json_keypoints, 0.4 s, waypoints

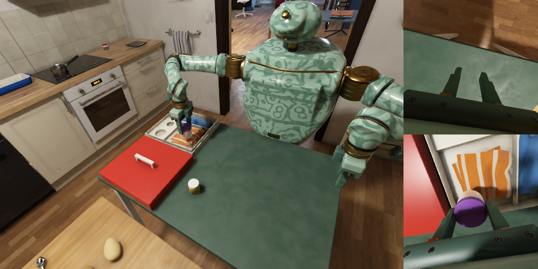R 387 -352 110, 1 0 -100, -100 -3 -1, 57. L 396 274 134, 0 -1 -100, 100 2 0, 37. Base. Camera 932 166 681, -61 -47 -64, -54 83 -10
{"right": {"points": [385.5, -352.6, 230.4, 425.6, -351.0, 110.9, 348.5, -353.3, 109.9]}, "left": {"points": [396.1, 274.4, 253.6, 424.0, 274.1, 133.5, 367.4, 273.2, 133.7]}, "base": [0.0, 0.0, 0.000]}

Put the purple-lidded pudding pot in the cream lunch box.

{"right": {"points": [393.0, -500.5, 228.0, 430.1, -500.0, 108.5, 358.9, -502.1, 107.6]}, "left": {"points": [396.1, 274.6, 253.5, 424.0, 274.3, 133.5, 367.4, 273.4, 133.6]}, "base": [0.2, 0.2, 0.000]}
